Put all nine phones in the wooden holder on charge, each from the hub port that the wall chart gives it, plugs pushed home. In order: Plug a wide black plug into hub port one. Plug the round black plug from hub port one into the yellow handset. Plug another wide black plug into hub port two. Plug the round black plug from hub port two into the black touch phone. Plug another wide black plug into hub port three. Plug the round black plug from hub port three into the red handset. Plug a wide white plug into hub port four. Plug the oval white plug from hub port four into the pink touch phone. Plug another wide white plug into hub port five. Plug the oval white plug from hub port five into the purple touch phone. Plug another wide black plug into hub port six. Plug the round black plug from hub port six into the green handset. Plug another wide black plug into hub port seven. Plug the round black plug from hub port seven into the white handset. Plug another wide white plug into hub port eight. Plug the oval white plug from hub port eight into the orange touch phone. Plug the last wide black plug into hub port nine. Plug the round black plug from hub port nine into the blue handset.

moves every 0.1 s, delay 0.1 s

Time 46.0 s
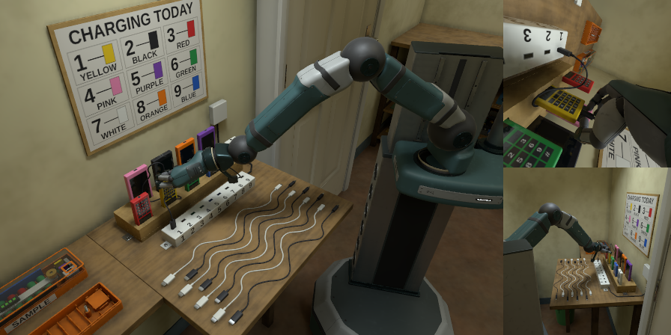C536 R445654450422537550445498417010t518529606i518565608m507544573e568575455

R524484478491499497500
R518486476481503494500
R510492479476506491500
R505497482474508490500
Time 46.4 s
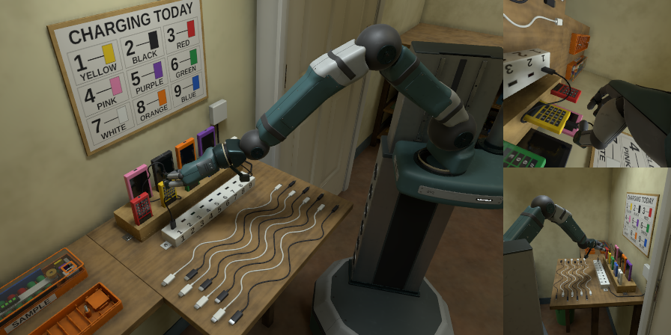C536 R453649442423543546446492416015t517525606i517569608m507543574e575567453

R503501484474509489500
R502503484474509489500
R502505484475510490500
R502507484475511490500
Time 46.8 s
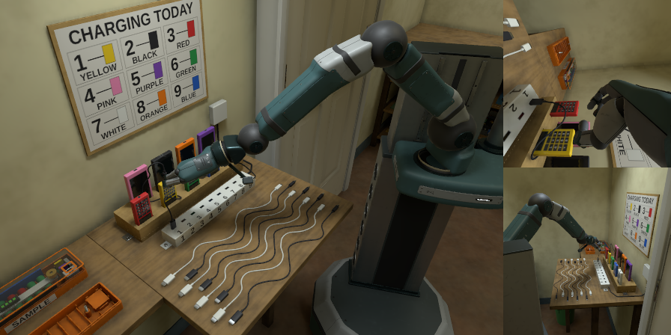C536 R456649434436569533434472430015t517525606i517569608m507543574e577565452

R503509484476511489500
R503510484476512489500
R503511485476512490500
R502510485476513490500
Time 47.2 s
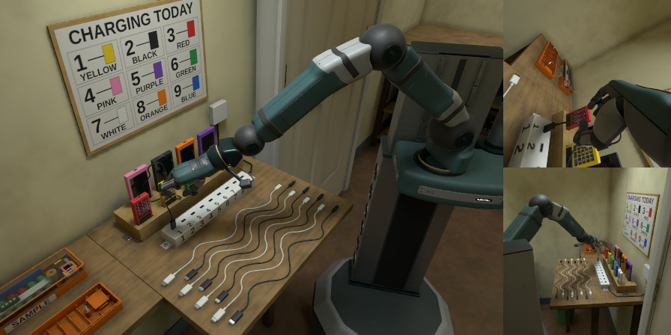C536 R458653426454588511418462458015t517525606i517569608m507543574e575567450

R503510485477513489500
R503512485477514489500
R503513485477515490500
R503515485478515490500
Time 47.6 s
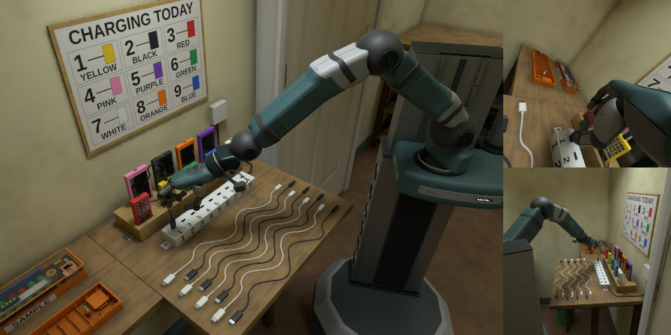C536 R459658419468594487407466488015t517525606i517569608m507543574e574569448

R504518485478515489500
R503520485479516489500
R503521486480515490500
R502521486483513491500
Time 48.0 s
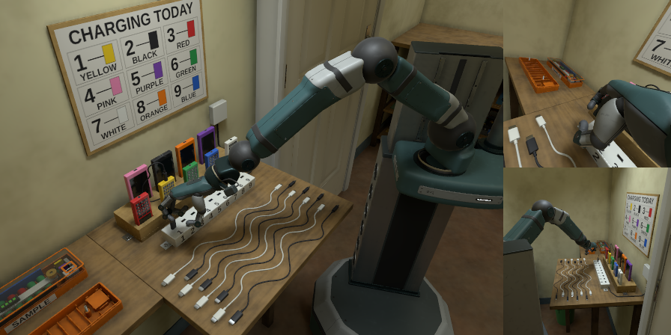C536 R461665412477590463403482518015t517525606i517569608m507543574e571573446

R501521485488509493500
R499519486493505496500
R498517490
R498512492499500500500
